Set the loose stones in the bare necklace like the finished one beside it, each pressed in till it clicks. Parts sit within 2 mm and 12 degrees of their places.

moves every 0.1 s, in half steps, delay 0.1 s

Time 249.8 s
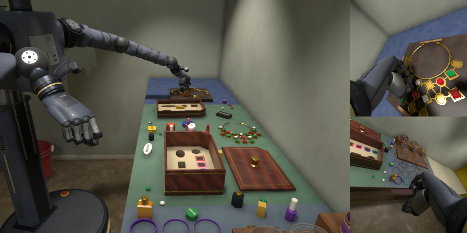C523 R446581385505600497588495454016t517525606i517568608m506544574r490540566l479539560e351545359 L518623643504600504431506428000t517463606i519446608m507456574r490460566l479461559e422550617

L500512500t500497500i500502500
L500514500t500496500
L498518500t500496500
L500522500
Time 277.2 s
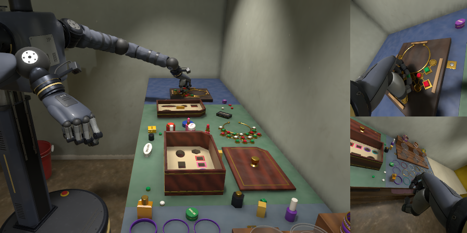C523 R446581385505600497588495454016t517525606i517568608m506544574r490540566l479539560e351545359 L518623629503600503436504424002t518466606i519443609m507455563r490457555l478458551e422553616

L500510500
L500508500
hold
hold
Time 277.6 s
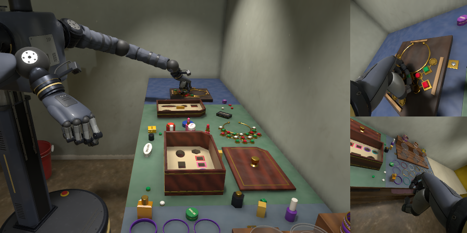C523 R446581385505600497588495454016t517525606i517568608m506544574r490540566l479539560e351545359 L518625629504600504436505424002t518466606i519443609m507455563r490457555l478458551e423554615

hold
hold
L500500500t500499499i500503498
Lt500499500i500501500
L500498500t500502500i500499500
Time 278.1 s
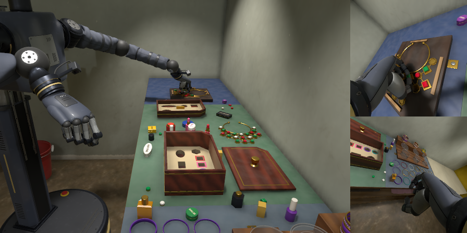C523 R446581385505600497588495454016t517525606i517568608m506544574r490540566l479539560e351545359 L518625629504600504436505424002t518466606i519443609m507455563r490457555l478458551e423554615

L500496500t500504501i500497500
L500490500t500504501i500496500
L500484502t500505499i500493499m500501503r500501502l500501501
L498486502t500501499i499495499m500500506r500504503l501502505
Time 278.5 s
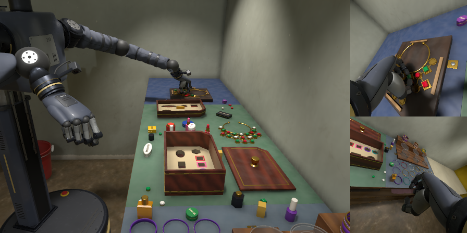C523 R446581385505600497588495454016t517525606i517568608m506544574r490540566l479539560e351546359 L518625629504600504436505424008t518470607i519440609m507455563r490457555l478458551e423554616

Lm500500506r500501505l500501503
Lm500500506r500501504l501502503
Lt500499500m500501505r500500506l501502503
Lt500496500i501504500m500501504r500501506l501501505
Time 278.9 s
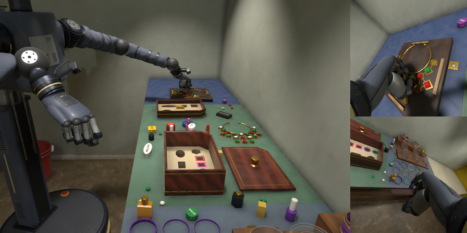C523 R446581385505600497588495454016t517525606i517568608m506544574r490540566l479539560e351545359 L518623629504600504436505424011t518471606i518435608m507456570r490459560l478460555e423553616

Lt500495500i501505500
L502500500i500505500
Li500505500
Lt500498500i500505500
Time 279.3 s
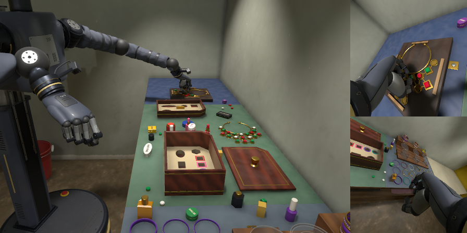C523 R446581385505600497588495454016t517525606i517568608m506544574r490540566l479539560e351545359 L518623629503600504436505424004t518467606i518440608m507457574r490460566l479461560e423553616

L500502500i501505500
Lt500497500i501505500
Lt500497500i501505500
L498502500t500497500
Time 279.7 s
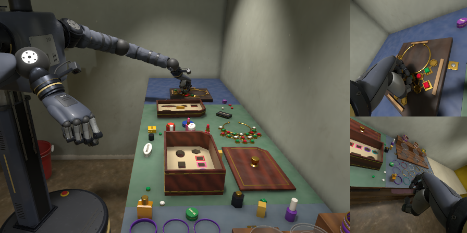C523 R446581385505600497588495454016t517525606i517568608m506544574r490540566l479539560e351545359 L519623629504600504436505424000t518465606i519446608m507457574r490460566l479461560e423554616

L498506500t500497500
L500512500t500496500
L500516500t500496500
L500520500t500496500
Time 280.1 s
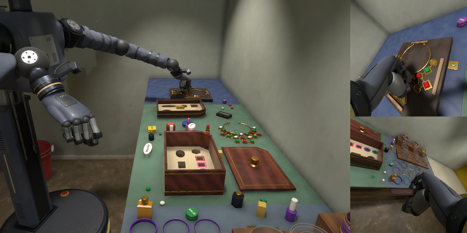C523 R446581384505600497588495454016t517525606i517568608m506544574r490540566l479539560e351545359 L518624629504600504436505424000t518461606i520449608m507457574r490460566l479461560e423554616

L500524502t500500499i500502499
L500526502t501496497i501506497m500500498r500500498l500500498
Lt502491495i502510494m500500497r500500497
Lt502490495i502510495m500500497r500500497l501500497
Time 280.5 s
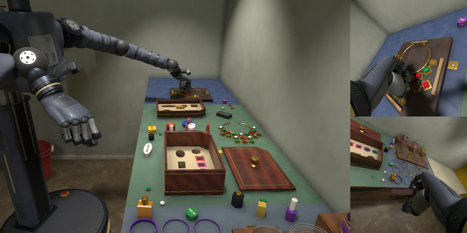C523 R446581384505600497588495454016t517525606i517568608m506544574r490540566l479539560e351545359 L519624629505600504436506423000t517460604i520449606m507457574r490460566l479461559e423555615

L498522500m500500497r500500497
Lm500500497r500500497l501499497
L498520500t502490496i502509496l500500498
L498502500t501495498i500503498m499500500r500499500l501500500
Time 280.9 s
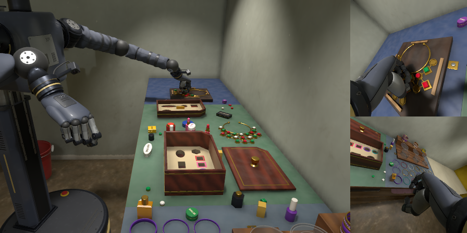C523 R446581384505600497588495454016t517525606i517568608m506544574r490540566l479539560e351545359 L519625629505600504436506423000t517460604i520450605m507457569r490460561l479460555e423555615

L500486498t501505502i499491501m500500502r500500502l500500502
L503474488t500511501i498483502m500500505r500500504l500500503
L504466470500498500500t500513503i498484502m500500505r500500504l500500504
L507464444500496500500t500510502m500500502r500500502l500500502
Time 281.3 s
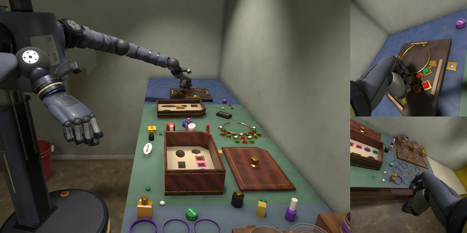C523 R446581385504600497588495454016t517525606i517568608m506544574r490540566l479539560e351546359 L519621628503600504436505423005t517467606i518438607m507457572r490460564l479461558e423553616

L513466423500494500500t500505500m500500501r500500501l500500501e523496485
L518468407500494500500
L518468397500494502500
L518468393500494502500
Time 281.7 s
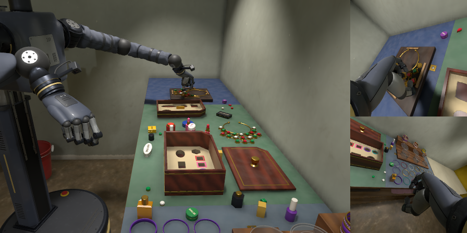C523 R446581385505600497588495454016t517525606i517568608m506544574r490540566l479539560e351546359 L521614611504600504439505421015t517474606i517432608m506457574r490460566l479461559e427553613

L516468393500494500500
L516470393500492500500
L518474393500492500500e549504443
L518474393500494500500
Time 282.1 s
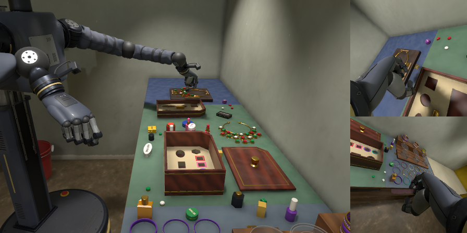C523 R446581385505600497588495454016t517525606i517568608m506544574r490540566l479539560e351546359 L525607588503600504443505418015t517474606i517432608m506457574r490460566l479461559e436556604

L518474395500494500500
L516476399500494502500
L515478409500494502500
L512482427500494500500
